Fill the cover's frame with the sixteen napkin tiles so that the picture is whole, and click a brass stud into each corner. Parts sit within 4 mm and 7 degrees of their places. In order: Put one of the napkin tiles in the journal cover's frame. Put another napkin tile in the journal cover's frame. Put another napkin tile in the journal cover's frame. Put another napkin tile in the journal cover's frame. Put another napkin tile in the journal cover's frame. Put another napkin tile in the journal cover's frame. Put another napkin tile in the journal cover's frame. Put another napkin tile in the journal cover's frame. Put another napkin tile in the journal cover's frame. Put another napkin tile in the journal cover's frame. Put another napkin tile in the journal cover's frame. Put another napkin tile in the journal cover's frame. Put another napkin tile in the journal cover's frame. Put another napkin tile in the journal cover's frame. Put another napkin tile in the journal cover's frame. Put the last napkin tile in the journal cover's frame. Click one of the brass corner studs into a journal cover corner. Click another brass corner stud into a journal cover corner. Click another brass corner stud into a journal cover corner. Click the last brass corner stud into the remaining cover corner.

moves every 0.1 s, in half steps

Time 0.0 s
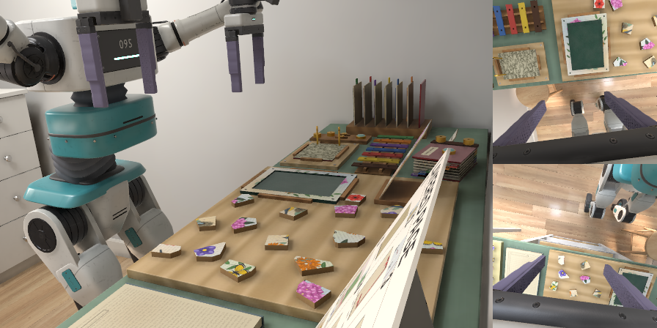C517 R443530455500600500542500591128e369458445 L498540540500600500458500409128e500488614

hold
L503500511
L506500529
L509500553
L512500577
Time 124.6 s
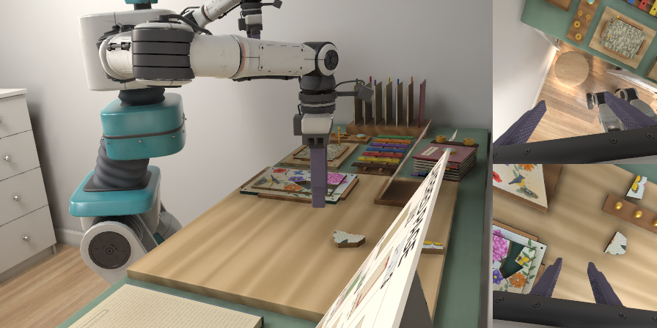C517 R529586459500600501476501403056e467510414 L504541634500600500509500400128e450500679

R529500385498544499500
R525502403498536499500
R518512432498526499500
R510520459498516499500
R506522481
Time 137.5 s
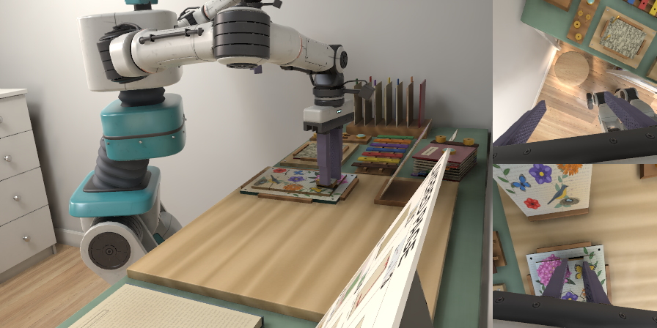C517 R540590495500600501431500427032e496506436 L504540634500600500509500400128e450500678

R501500498498500499500
hold
R500500500
hold
R500502500500498500500
R501506498500496500500
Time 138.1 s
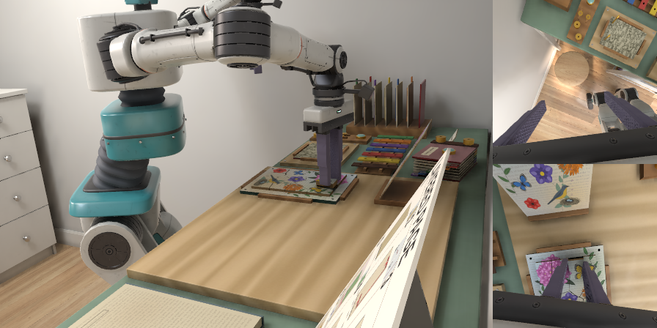C517 R540591495500600500432500427032e497506436 L504540634500600500509500400128e450500678

R501508498
R501508498
R500508500
R500508500
R499506502
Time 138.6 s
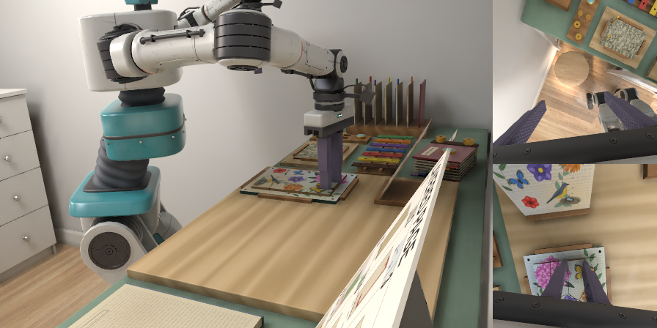C517 R540593494500600500433500426032e497507436 L504540634500600500509500400128e450500678

hold
hold
R500500500500500500510
R500500500500500500506
hold
hold
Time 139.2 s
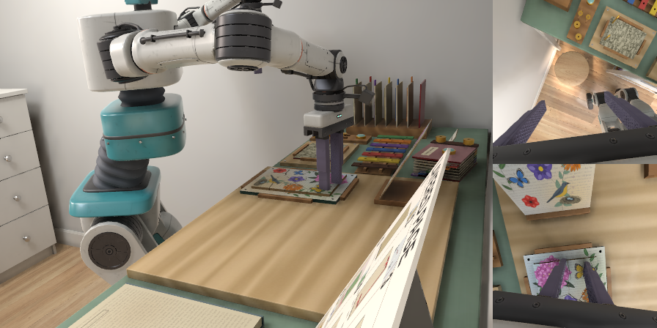C517 R540593495500600500433500426038e497508436 L504540634500600500509500400128e450500678

hold
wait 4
R500488500
R501476498500498500489
R504470487500484500500
R509472469500466500500
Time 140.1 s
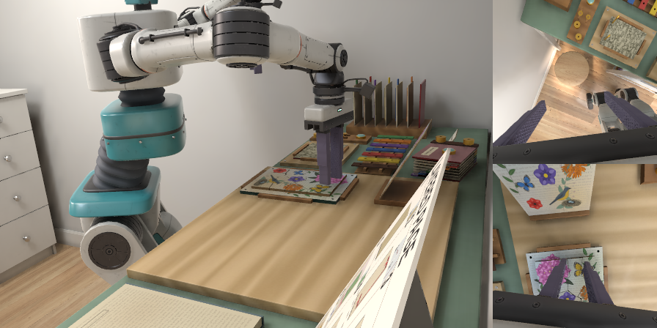C517 R540589493500600500437500423038e496506435 L504541634500600500509500400128e450500678

R518482449500442500500e478488477
R520494433500424500500
R522500427500416500500
R521500425500414500500
R523500425500414500500
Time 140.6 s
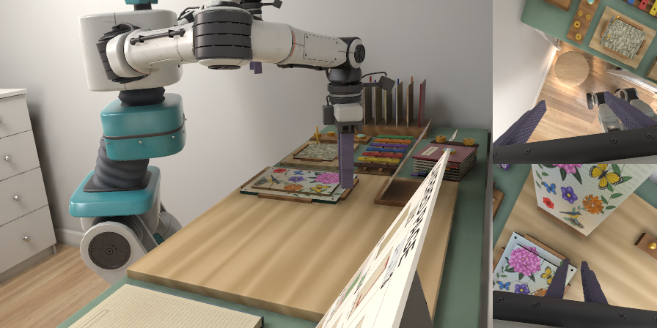C517 R546586476500600500501500400027e489506428 L504541634500600500509500400128e450500678

R522500427500414500500
R522500427500414500500
R523500425498414499500
R523500425498414499500e492498493
R523500425500414500500
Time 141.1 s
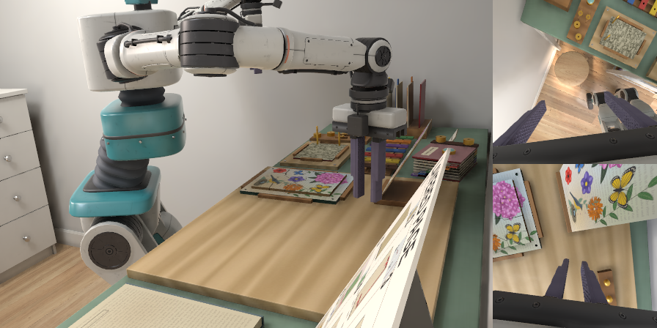C517 R552586455499600500574500433027e484508424 L504541634500600500509500400128e450501678

R522500427500414500500
R522502429500416500500
R520500435499424498500
R517500445499436498500
R512500462500454500500
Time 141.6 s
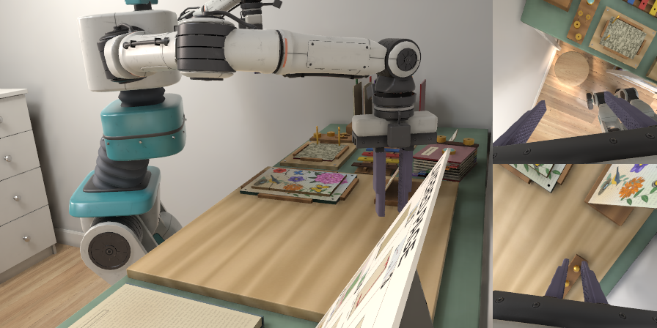C517 R557586436500600500600500500027e484509423 L504540634500600500509500400128e450501678

R507500477500472500500
R503506489498486499500
R501512496
R500510500
hold
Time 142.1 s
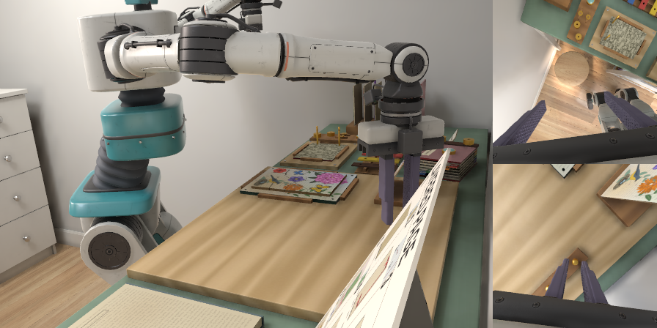C517 R558588433500600500599500514027e484510424 L504540634500600500509500400128e450501678

hold
R502510501
R502520501
R500522500
R500518500
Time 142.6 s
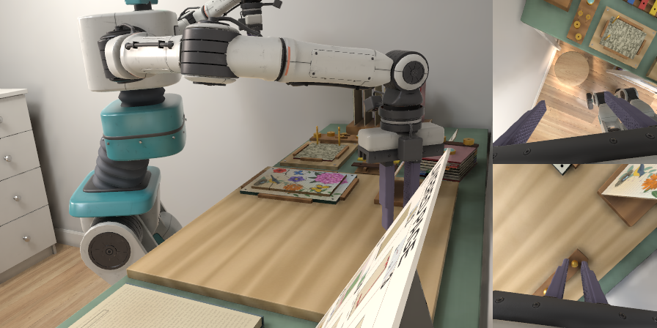C517 R558591433500600500599500514027e485511424 L504540634500600500509500400128e450501678

R500510500
R500504500500500500473
hold
hold
hold
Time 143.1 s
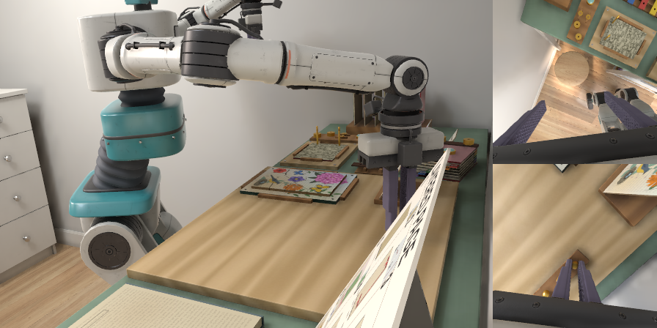C517 R558593433500600500599500514013e485512424 L504540634500600500509500400128e450501678

R500498500
R500490500
R499482504
R491472524
R479468548e490480493
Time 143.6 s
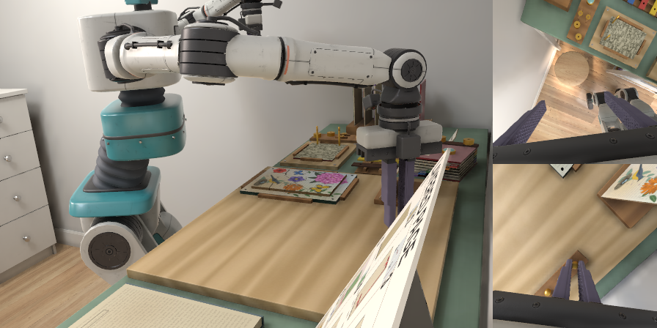C517 R557589435500600500599500514013e484511423 L504540634500600500509500400128e450501678

R465480581
R452494609
R447500618
R447500618
R453502607
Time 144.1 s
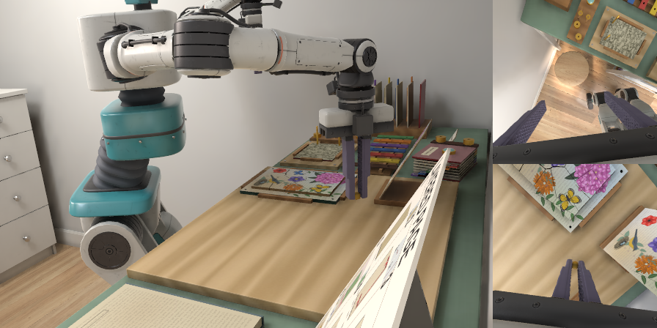C517 R547586460500600499599500514013e483508423 L504541634500600500509500400128e450500678

R460504590e520490517
R472516565e520496517
R481524540
R492524520
R499516504
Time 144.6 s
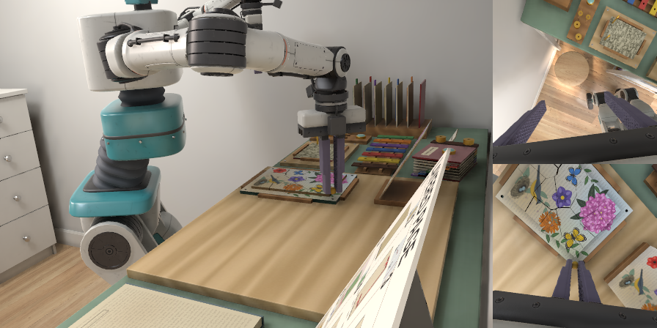C517 R538591479500600500599500514013e487508426 L504540634500600500509500400128e450500678

R501508498
hold
hold
R500504500
R501508498
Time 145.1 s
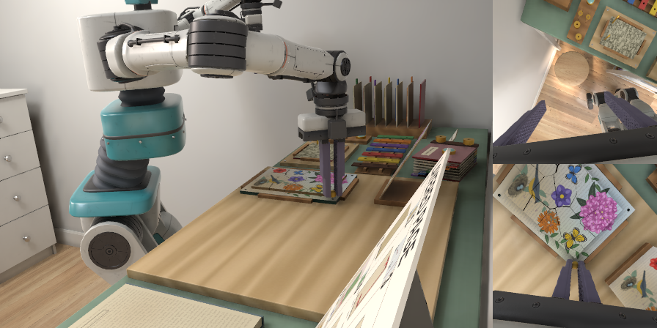C517 R538592479500600500599500514013e487509426 L504540634500600500509500400128e450500678

R502508499
R502506501
hold
R498502499500500500510
R498502499500500500508
hold
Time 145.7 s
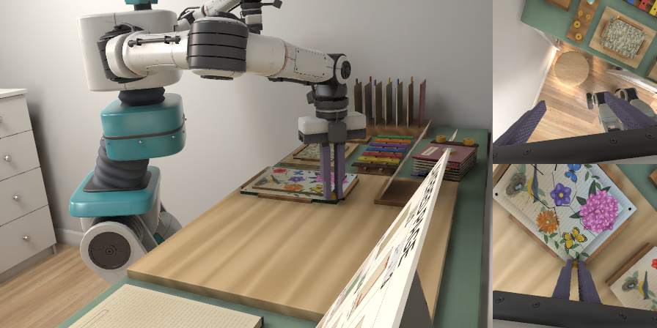C517 R538594479500600500599500514013e488509426 L504540634500600500509500400128e450500678

hold
hold
hold
R500498500
R500488500
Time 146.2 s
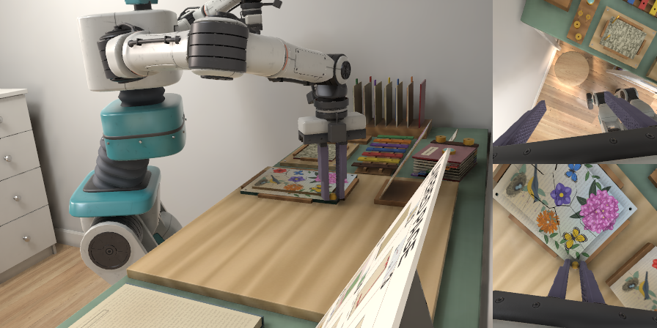C517 R538593479500600500599500514021e488509426 L504540634500600500509500400128e450500678

R500478500
R501482502
hold
hold
R501500498500500500479
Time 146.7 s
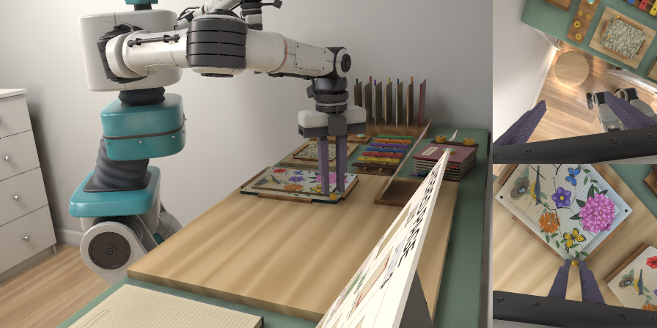C517 R538590479500600500599500514021e487508426 L504540634500600500509500400128e450500678

hold
hold
hold
hold
R498504499
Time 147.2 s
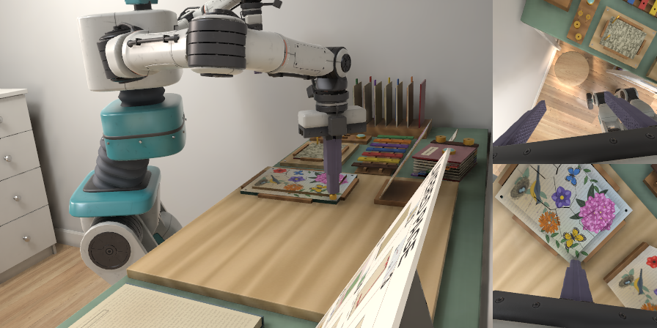C517 R539590479500600500599500514000e487508426 L504540634500600500509500400128e450500678

R498510499
R500516500
R500522500
R500530500
R498536499
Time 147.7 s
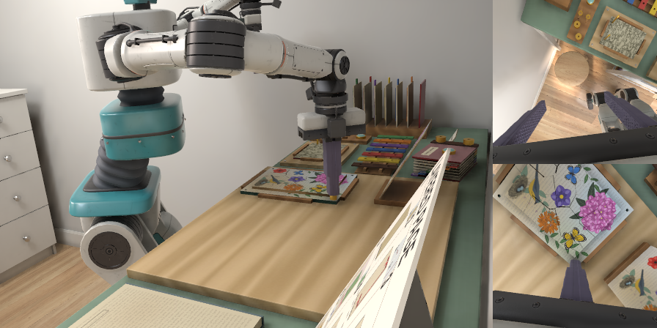C517 R539591479501600500599499513000e487509426 L504540634500600500509500400128e450500678

R498536499
hold
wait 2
R500534500
R500522500
R501510496501498502527
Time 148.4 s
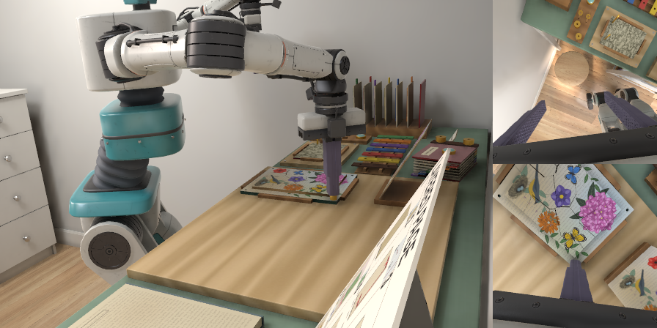C517 R538591479501600500599500514000e487509426 L504541634500600500509500400128e450501678

R504492478501494502500
R513476452500488500500
R521472423501478498500
R527478397501470498500e466494475
R528490387500466500500e467496477
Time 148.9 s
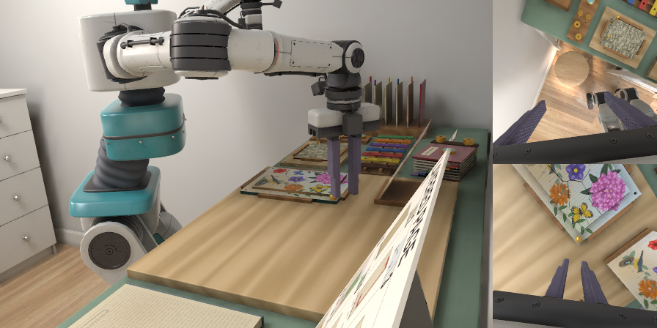C517 R543587462500600500596500529027e481508421 L504540634500600500509500400128e450500678

R531498386500466500500e476500484
R531500386498466499500
R530500388498468499500
R525502399498470499500
R522502415498474499500
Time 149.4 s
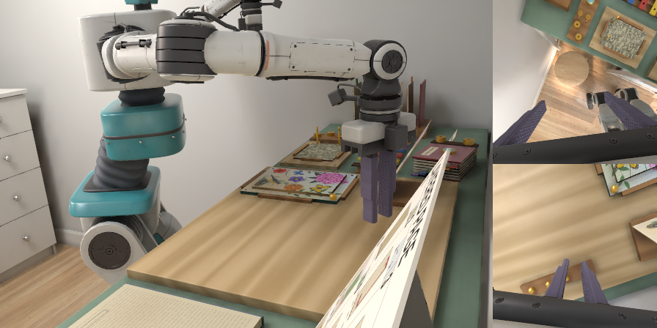C517 R550586431500600501582500557027e477509419 L504540634500600500509500400128e450500678

R516500440498482499500
R510500466498490499500
R505506485498494499500
R501512496
R500510500
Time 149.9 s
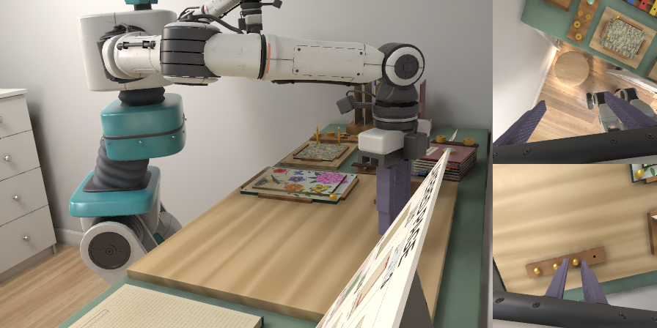C517 R552588422500600500576500565027e478510419 L504540634500600500509500400128e450500678

hold
hold
R502510501
R502520501
R501522502
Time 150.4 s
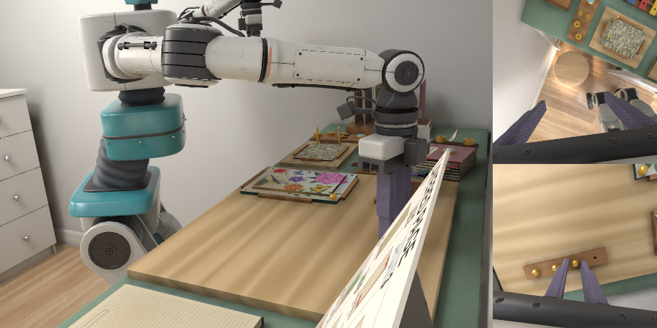C517 R553590422500600500576500565027e479511420 L504540634500600500509500400128e450500678

R502518501
R500512500
R500506500500502500473
hold
hold
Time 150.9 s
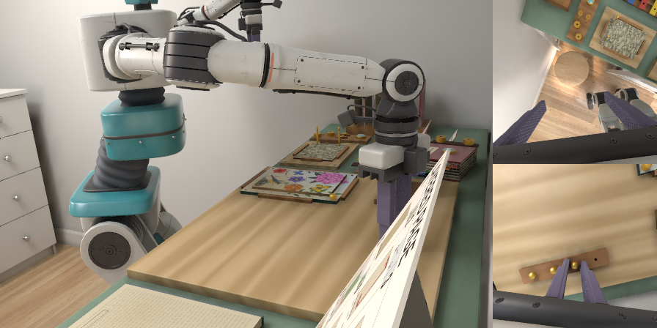C517 R553593422500600500577500564015e479512420 L504540634500600500509500400128e450500678

hold
R500498500
R500490500
R501482504501498498500
R501472525500486500500
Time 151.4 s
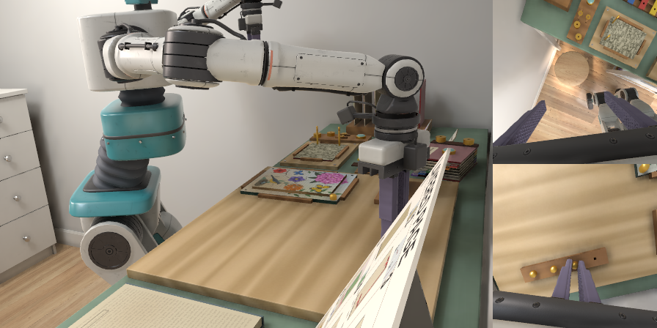C517 R553591423500600500576500565014e479511420 L504540634500600500509500400128e450500678

R501468552500474500500
R503480587500458500500e515484511
R505494614500446500500
R505498627501444502500
R502500630501448502500
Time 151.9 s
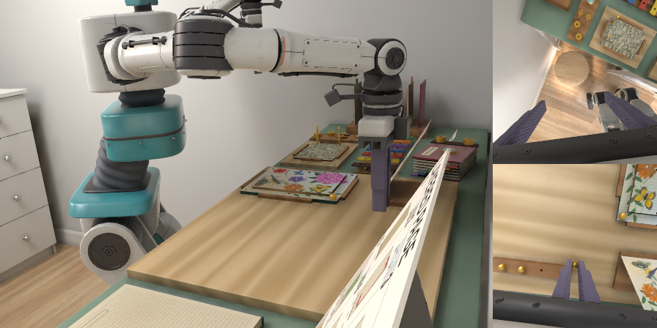C517 R554586448500600500543500590014e484508424 L504540634500600500509500400128e450501678

R503502628502452501500
R505500627502456499500
R505500629502460501500
R503502628500464500500e554492562
R505500627500468500500
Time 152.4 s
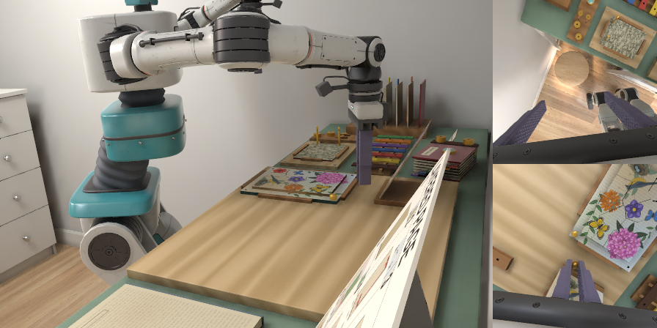C517 R555587484500600500503500600014e498508437 L504540634500600500509500400128e450501678

R506498625502474499500
R504502612502482499500
R503504595500488500500
R501514567500494500500
R502524540
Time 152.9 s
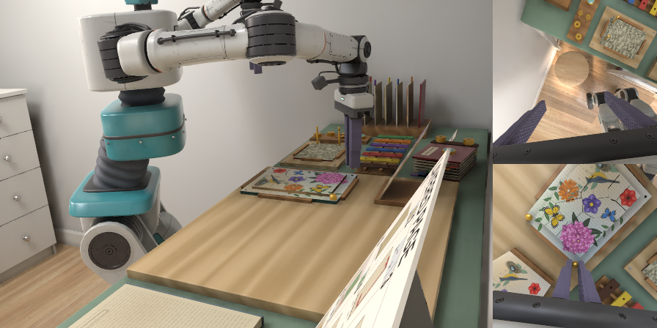C517 R556588512500600499487501599014e509509456 L504541634500600500509500400128e450500678

R503524518
R501518504
R500508500
hold
hold
R501502498
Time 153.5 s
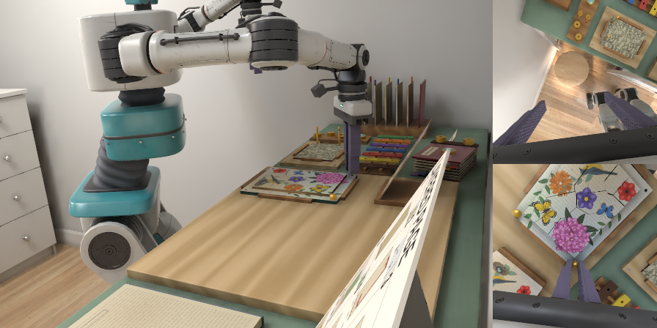C517 R557592515500600500487500599014e510511458 L504540634500600500509500400128e450500678

R502506499
R502508499
R500506500
R500504500
R500504500500500500510
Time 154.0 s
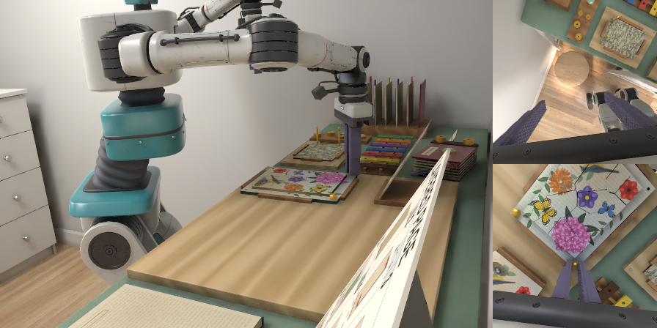C517 R557593515500600500487500599014e510511458 L504540634500600500509500400128e450500678

R500504500500500500507
hold
hold
R500498500
R498488499
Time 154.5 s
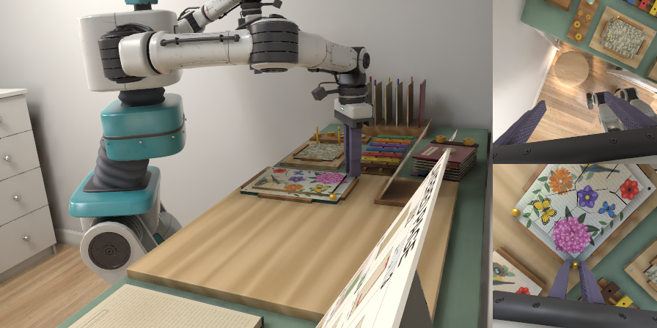C517 R557593514500600500487500599021e510511458 L504540634500600500509500400128e450500678

R498478499
R500482500
hold
hold
R500500500500500500479
hold
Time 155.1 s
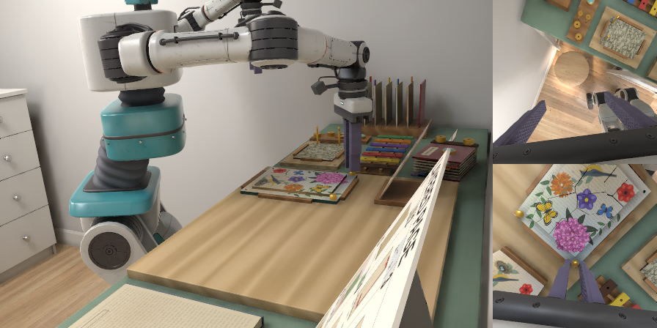C517 R557590514500600500487500599021e510510457 L504540634500600500509500400128e450500678

hold
hold
hold
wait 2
R500504500
R500510500
